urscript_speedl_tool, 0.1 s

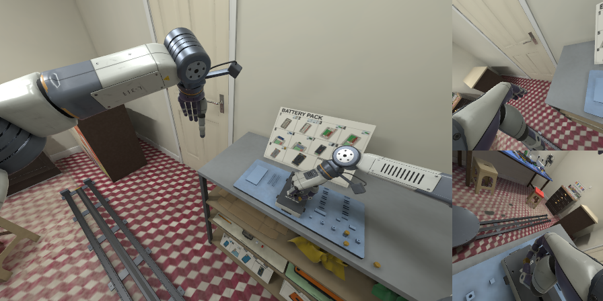R 277 490 362, 0 100 0, -100 0 6, 2, tips 18 34 106, 18 57 108, 7 45 63, -10 43 56, -22 41 51. L -83 218 446, 0 100 0, 23 0 -97, 96, tips 15 12 123, 21 -106 124, 4 -106 125, -13 -107 122, -28 -104 102. Base. Camera 559, 0 58 81, 100 0 0

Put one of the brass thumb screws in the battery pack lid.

speedl(in_tool([-0.036, 0.045, 0.001, -0.01, 0.00, -1.24]), a=5) # right
rq_move(255) # right
set_thumb([0.000, 0.000, 0.000]) # right
set_index([0.000, 0.000, 0.000]) # right
set_middle([0.000, 0.000, 0.000]) # right
set_ring([0.000, 0.000, 0.000]) # right
set_little([0.000, 0.000, 0.000]) # right
speedl(in_tool([0.000, 0.000, 0.000, 0.00, 0.00, 0.00]), a=5) # left
rq_move(0) # left
set_thumb([0.000, 0.000, 0.000]) # left
set_index([0.000, 0.000, 0.000]) # left
set_middle([0.000, 0.000, 0.000]) # left
set_ring([0.000, 0.000, 0.000]) # left
set_little([0.000, 0.000, 0.000]) # left
set_base([0.000, 0.000, 0.00])
